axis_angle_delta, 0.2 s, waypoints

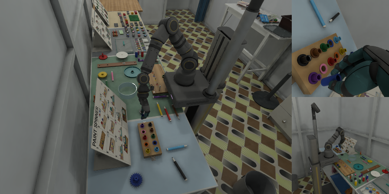R 400 247 116, 24 4 -97, -18 98 0, 7, tips 12 28 104, 20 48 106, 5 47 105. Base. Camera 519 758 858, -16 -65 -74, -98 19 5

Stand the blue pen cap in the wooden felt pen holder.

position: -2.4 6.9 -0.4; rotation: 0.00 0.00 1.00 11.0; gripper: 0.0; thumb: 0.1 1.1 -0.3; index: -0.1 -0.6 -0.2; middle: 0.0 -0.5 -0.2
base: 0.0 0.0 0.0
